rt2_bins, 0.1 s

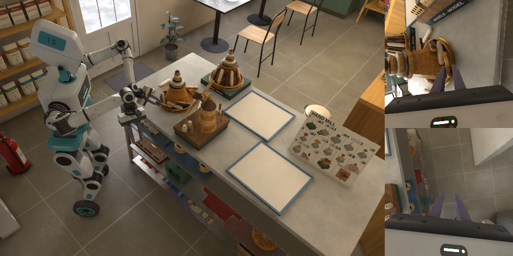R 503 -364 314, 13 -22 -97, -87 -50 0, 32. L 562 179 83, 61 34 -72, -40 -66 -64, 20. Base. Camera 729 -1347 1469, 4 68 -73, 100 0 5

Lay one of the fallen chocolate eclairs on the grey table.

0 128 128 128 128 128 128 192 126 128 132 128 128 128 221 128 128 128
